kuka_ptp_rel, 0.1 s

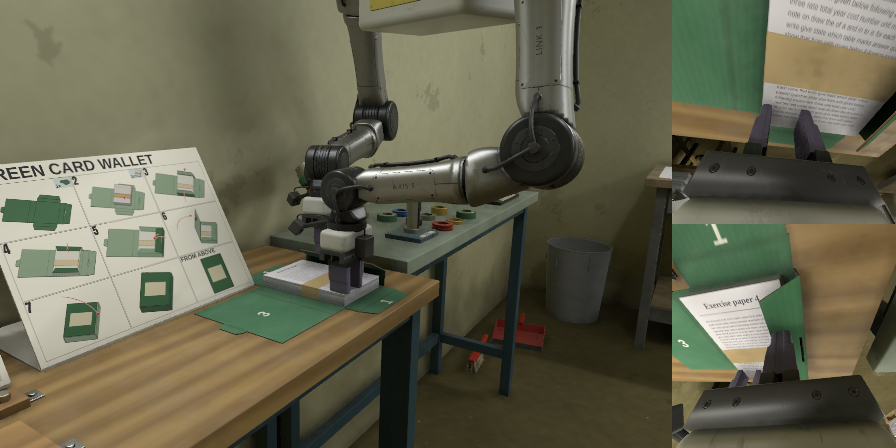R joints -24 15 -33 110 0 -76 102, 186 -108 64, 8 9 -99, -91 -40 -11, 0. L joints 4 17 -65 95 11 -81 -2, 227 36 38, 0 0 -100, -91 -40 0, 30. Torso joints 637. Base. Camera 737 812 363, -52 -82 -23, -85 53 1

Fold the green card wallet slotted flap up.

R: PTP_REL {A1 0.51, A2 1.17, A3 1.17, A4 0.79, A5 1.26, A6 -2.03, A7 -0.88}
R: GRIP(26.0)
L: PTP_REL {A1 0.00, A2 0.06, A3 0.01, A4 0.05, A5 0.01, A6 -0.01, A7 -0.01}
L: GRIP(30.4)
